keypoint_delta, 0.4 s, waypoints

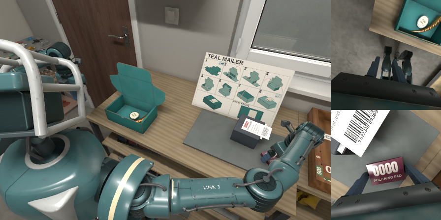R 453 673 415, -6 98 18, 97 1 26, 103. L -385 489 602, 1 100 -2, 92 -1 -40, 34. Base. Camera 701, -1 69 73, 100 2 0

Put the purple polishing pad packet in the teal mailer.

R500500500506500501494500498 L500500500 B500500500
